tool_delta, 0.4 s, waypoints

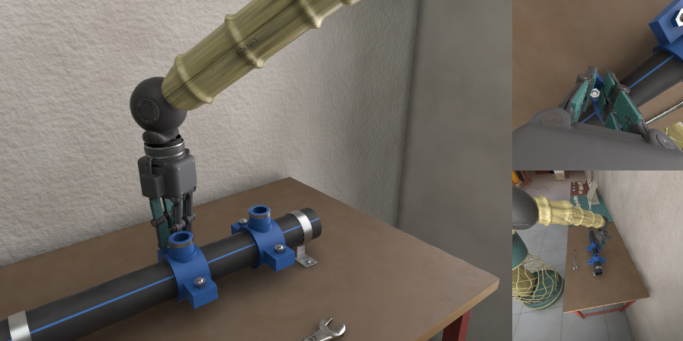R -157 357 602, -1 100 0, 89 1 -46, 16. Camera 453, -2 37 93, 100 4 0

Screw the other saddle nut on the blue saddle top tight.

R499509499499501557493
